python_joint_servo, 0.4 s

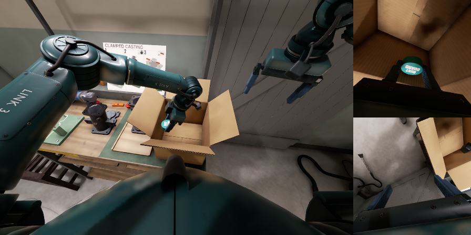R joints 108 65 -84 117 -83 104 -102, 403 -288 367, 15 -7 -99, 42 91 0, 110. L joints 99 -1 -117 80 -80 90 -11, 442 35 172, -2 43 -90, -100 -4 0, 52. Torso joints 504. Base. Head -1 48. Camera 108 -1 590, 67 -1 -75, -1 -100 0
right.servo_j([1.879, 1.127, -1.471, 2.049, -1.440, 1.809, -1.786])
right.gripper.move(0.110)
left.servo_j([1.733, -0.014, -2.044, 1.397, -1.397, 1.576, -0.197])
left.gripper.move(0.052)
torso.move(0.504)
base.move(0.000, 0.000, 0.000)
head.move(-0.010, 0.841)

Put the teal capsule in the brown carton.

left.servo_j([1.535, -0.051, -2.156, 1.293, -1.525, 1.432, -0.184])
left.gripper.move(0.047)
